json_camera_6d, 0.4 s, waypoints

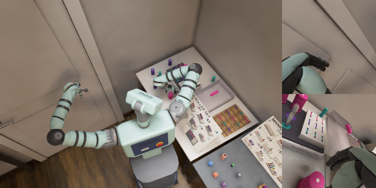R 239 -17 1740, 8 49 87, 99 2 -10, 52, tips 13 7 105, 18 71 105, 4 71 105. L -417 -20 1484, 8 49 87, 31 81 -49, 81, tips 13 10 103, 18 -89 104, 3 -90 105. Base. Camera 1617, -8 -49 -87
{"right": {"position": [0.239, -0.017, 1.740], "rotation": [0.064, -0.874, 0.482, 0.994, 0.015, -0.105], "gripper": 0.052, "thumb": [0.013, 0.007, 0.105], "index": [0.018, 0.071, 0.105], "middle": [0.004, 0.071, 0.105]}, "left": {"position": [-0.417, -0.020, 1.484], "rotation": [0.946, -0.312, 0.090, 0.315, 0.814, -0.489], "gripper": 0.081, "thumb": [0.013, 0.010, 0.103], "index": [0.018, -0.089, 0.104], "middle": [0.003, -0.090, 0.105]}, "base": [0.000, 0.000, 0.000]}

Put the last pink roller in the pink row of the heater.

{"right": {"position": [0.243, 0.002, 1.776], "rotation": [0.065, -0.872, 0.485, 0.995, 0.017, -0.102], "gripper": 0.052, "thumb": [0.013, 0.007, 0.105], "index": [0.018, 0.071, 0.105], "middle": [0.004, 0.071, 0.105]}, "left": {"position": [-0.417, -0.020, 1.484], "rotation": [0.946, -0.312, 0.089, 0.315, 0.814, -0.488], "gripper": 0.081, "thumb": [0.013, 0.010, 0.103], "index": [0.018, -0.089, 0.104], "middle": [0.003, -0.090, 0.105]}, "base": [0.000, 0.000, 0.000]}
